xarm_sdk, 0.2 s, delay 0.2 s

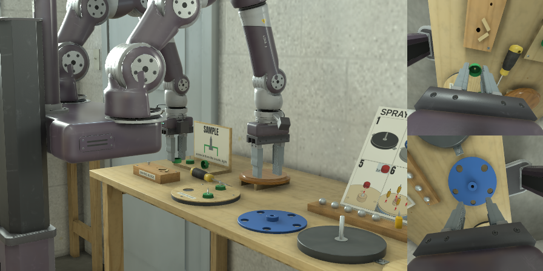R 403 -236 128, 0 0 -100, -99 14 0, 48. L 416 191 91, -1 -1 -100, 100 1 -1, 29. Base. Camera -526 -1237 447, 58 80 -17, 81 -59 1
right.set_servo_cartesian([402.9, -235.6, 128.2, -179.8, 0.0, -98.0])
right.set_gripper_position(438)
left.set_servo_cartesian([415.7, 191.2, 90.8, -179.5, 0.5, 90.6])
left.set_gripper_position(261)
base.move(0.0, 0.0, 0.0)

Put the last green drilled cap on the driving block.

right.set_servo_cartesian([402.9, -235.4, 128.3, -179.8, 0.0, -98.0])
left.set_servo_cartesian([402.0, 254.3, 96.1, -179.7, 0.0, 90.6])
left.set_gripper_position(207)
